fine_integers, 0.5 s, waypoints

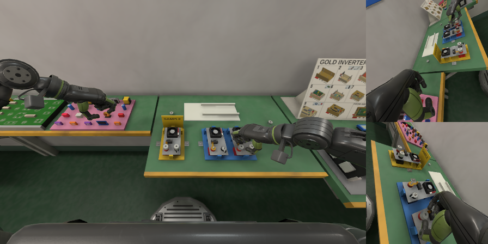R 340 -239 50, 0 0 -100, 76 64 0, 16, tips 17 25 107, 17 69 108, 7 44 73, -10 40 63, -22 40 58. L 420 303 149, 0 0 -100, -57 82 0, 15, tips 17 -26 106, 17 -68 108, 6 -44 74, -10 -40 66, -21 -39 60. Base. Head 0 50. Camera 98 0 495, 64 0 -77, 0 -100 0
34047,-23923,5028,13245,28486,22,1635,1730,2501,10655,1708,6891,10807,661,4381,7328,-1017,4049,6348,-2218,3980,5767,42014,30273,14881,9389,-29951,3,1463,1707,-2609,10620,1734,-6791,10762,637,-4352,7374,-975,-4039,6633,-2133,-3920,5971,0,0,0,-16,8724

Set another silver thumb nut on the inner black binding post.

45019,-38343,5434,7399,30532,70,1612,1725,2485,10731,1707,6856,10810,662,4387,7351,-1017,4049,6598,-2144,3870,5980,42042,30230,14881,9385,-29941,13,1507,1701,-2604,10620,1696,-6824,10809,638,-4364,7356,-980,-4049,6633,-2077,-3900,5923,4,-9,3,-20,8724
